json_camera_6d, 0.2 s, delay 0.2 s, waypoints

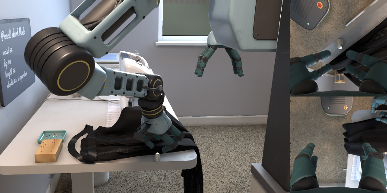R 237 -81 966, -1 96 27, -100 1 -8, 112, tips 19 -66 131, 19 66 131, -19 66 131, -19 -66 131. L 52 153 898, 22 81 54, -79 -17 58, 30, tips 19 23 110, 19 -23 110, -19 -24 109, -19 24 109. Camera 425, 1 -96 -27
{"right": {"position": [0.237, -0.081, 0.966], "rotation": [0.081, 0.272, -0.959, -0.997, 0.014, -0.080], "gripper": 0.112, "thumb": [0.019, -0.066, 0.131], "index": [0.019, 0.066, 0.131], "middle": [-0.019, 0.066, 0.131], "ring": [-0.019, -0.066, 0.131]}, "left": {"position": [0.052, 0.153, 0.898], "rotation": [-0.566, 0.556, -0.608, -0.795, -0.173, 0.582], "gripper": 0.030, "thumb": [0.019, 0.023, 0.110], "index": [0.019, -0.023, 0.110], "middle": [-0.019, -0.024, 0.109], "ring": [-0.019, 0.024, 0.109]}}

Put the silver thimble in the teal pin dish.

{"right": {"position": [0.236, -0.081, 0.966], "rotation": [0.081, 0.273, -0.959, -0.997, 0.013, -0.080], "gripper": 0.112, "thumb": [0.019, -0.066, 0.131], "index": [0.019, 0.066, 0.131], "middle": [-0.019, 0.066, 0.131], "ring": [-0.019, -0.066, 0.131]}, "left": {"position": [0.048, 0.177, 0.907], "rotation": [-0.567, 0.556, -0.608, -0.795, -0.174, 0.582], "gripper": 0.027, "thumb": [0.019, 0.020, 0.108], "index": [0.019, -0.021, 0.109], "middle": [-0.019, -0.022, 0.109], "ring": [-0.019, 0.021, 0.108]}}
